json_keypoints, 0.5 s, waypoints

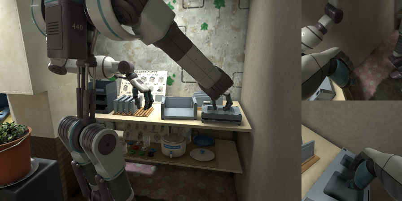R 794 -227 834, 0 1 -100, 39 -92 -1, 42, tips 21 27 153, 30 89 154, 6 89 155. L 363 79 897, 0 -1 -100, -13 99 -1, 27, tips 21 -34 153, 30 -81 154, 6 -82 154. Base. Camera -501 -692 1253, 75 61 -27, 63 -78 -3
{"right": {"points": [794.0, -227.7, 953.8, 782.0, -198.2, 834.0, 806.4, -255.1, 833.6], "thumb": [21.0, 26.8, 153.3], "index": [30.3, 88.6, 154.4], "middle": [5.9, 89.5, 154.7]}, "left": {"points": [363.1, 81.0, 1017.2, 360.3, 102.4, 896.8, 366.4, 56.1, 897.5], "thumb": [21.1, -34.4, 153.0], "index": [29.7, -81.3, 154.0], "middle": [6.1, -81.8, 154.5]}, "base": [0.0, 0.0, 0.000]}

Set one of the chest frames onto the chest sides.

{"right": {"points": [794.5, -228.1, 939.4, 782.2, -198.8, 819.6, 806.7, -255.7, 819.2], "thumb": [21.1, 26.5, 153.3]}, "left": {"points": [362.9, 81.0, 1017.8, 360.2, 102.5, 897.5, 366.3, 56.0, 898.2], "thumb": [21.3, -34.2, 153.0], "index": [29.7, -82.0, 154.1], "middle": [6.2, -82.1, 154.4]}, "base": [0.2, 0.0, 0.000]}
